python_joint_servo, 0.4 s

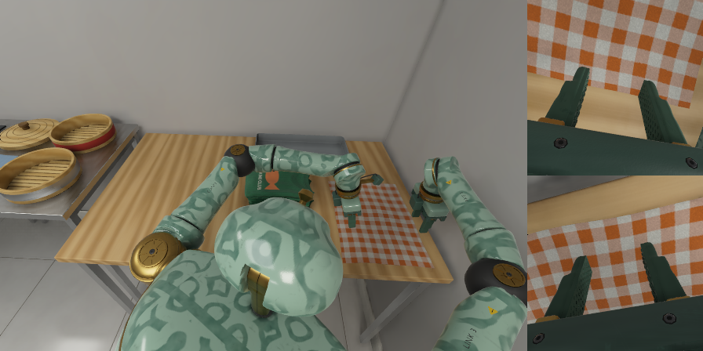R joints 123 17 -104 50 -119 110 -126, 719 -209 80, 9 -13 -99, -85 -53 0, 49. L joints 120 13 -93 82 -110 90 -15, 611 -25 78, 16 -23 -96, -85 -53 -1, 50. Torso joints 137. Base. Camera 51 -77 700, 60 42 -68, 58 -81 1
right.servo_j([2.141, 0.303, -1.807, 0.876, -2.079, 1.919, -2.204])
right.gripper.move(0.049)
left.servo_j([2.096, 0.221, -1.618, 1.425, -1.923, 1.563, -0.267])
left.gripper.move(0.050)
torso.move(0.137)
base.move(0.000, 0.000, 0.000)

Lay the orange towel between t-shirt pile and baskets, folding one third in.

right.servo_j([2.075, 0.312, -1.784, 0.893, -2.102, 1.863, -2.157])
left.servo_j([2.039, 0.225, -1.638, 1.457, -1.961, 1.509, -0.216])
torso.move(0.136)
